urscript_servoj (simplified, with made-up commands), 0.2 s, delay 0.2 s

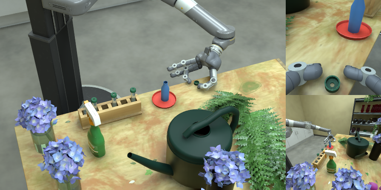R joints -33 106 -79 43 -4 98 169, 714 -119 11, -18 -89 -41, -98 21 -3, 33, tips 0 -30 158, 30 125 157, 0 27 160, -30 125 157. Torso joints 903. Camera 1114 -1486 1378, -30 64 -71, 91 42 0
servoj([-0.5705, 1.8500, -1.3787, 0.7446, -0.0690, 1.7094, 2.9563])
rq_move(200)
set_thumb([0.000, -0.030, 0.158])
set_index([0.030, 0.125, 0.157])
set_middle([0.000, 0.027, 0.160])
set_ring([-0.030, 0.125, 0.157])
set_torso([0.903])

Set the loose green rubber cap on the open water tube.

servoj([-0.6016, 1.8950, -1.4071, 0.7278, -0.1132, 1.7170, 2.9739])
set_ring([-0.030, 0.124, 0.157])
